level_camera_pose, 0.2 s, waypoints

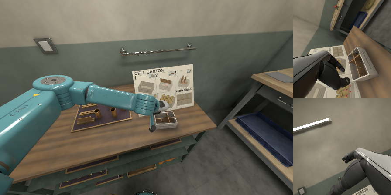R 47 -47 269, -84 26 47, 37 -34 86, 96, tips 15 -12 123, 21 106 124, 4 106 125. L 61 425 351, -15 91 38, -88 5 -48, 12, tips 15 -28 124, 15 -66 125, 7 -44 70. Base. Camera 544, 0 67 74, 100 0 0
R512488317416526547537466586096t500500500i500500500m500500500 L515606338485591538412505452012t500500500i500500500m500500500 B500500500

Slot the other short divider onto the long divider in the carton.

L493606339473591531431504428011m500500503
